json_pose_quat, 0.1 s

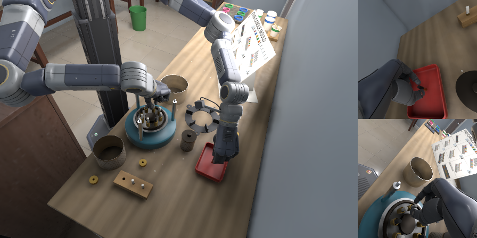R 402 23 110, 0 0 -100, -46 89 0, 5, tips 15 33 124, 16 61 126, 6 44 69, -10 41 62, -22 40 56. L 675 117 46, 0 0 -100, -80 61 0, 5, tips 15 -33 125, 15 -62 126, 6 -44 70, -10 -41 61, -22 -40 55. Base. Camera 847 -221 649, -48 41 -77, 55 83 10
{"right": {"position": [0.402, 0.023, 0.110], "rotation": [0.001, 0.235, -0.972, 0.002], "gripper": 0.005, "thumb": [0.015, 0.033, 0.124], "index": [0.016, 0.061, 0.126], "middle": [0.006, 0.044, 0.069], "ring": [-0.010, 0.041, 0.062], "little": [-0.022, 0.040, 0.056]}, "left": {"position": [0.675, 0.117, 0.046], "rotation": [0.001, 0.444, -0.896, 0.000], "gripper": 0.005, "thumb": [0.015, -0.033, 0.125], "index": [0.015, -0.062, 0.126], "middle": [0.006, -0.044, 0.070], "ring": [-0.010, -0.041, 0.061], "little": [-0.022, -0.040, 0.055]}, "base": [0.000, 0.000, 0.000]}

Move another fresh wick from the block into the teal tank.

{"right": {"position": [0.402, 0.023, 0.134], "rotation": [0.001, 0.233, -0.973, 0.002], "gripper": 0.007, "thumb": [0.015, 0.031, 0.124], "index": [0.016, 0.062, 0.126], "middle": [0.006, 0.043, 0.072], "ring": [-0.010, 0.041, 0.064], "little": [-0.022, 0.040, 0.057]}, "left": {"position": [0.675, 0.117, 0.072], "rotation": [0.001, 0.442, -0.897, 0.000], "gripper": 0.007, "thumb": [0.015, -0.032, 0.125], "middle": [0.006, -0.044, 0.072], "ring": [-0.010, -0.041, 0.063], "little": [-0.022, -0.040, 0.057]}}
